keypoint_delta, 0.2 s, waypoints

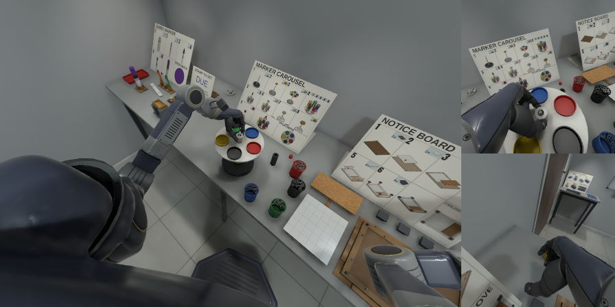R 797 549 50, 25 91 34, 81 0 -59, 44, tips 15 6 125, 15 87 126, 6 44 74, -10 40 66, -21 39 60. L 32 490 448, 31 90 -31, -68 -1 -73, 11, tips 15 -27 124, 15 -62 126, 7 -45 63, -10 -42 56, -22 -41 51. Base. Camera 680, 0 81 59, 100 0 0

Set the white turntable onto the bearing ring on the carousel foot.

R501500500502501497495501502i500500500m500500500r500500500l501500500 L500558501507500507492499491t505467487i505529487m500500500r500500500l501501501 B500501500
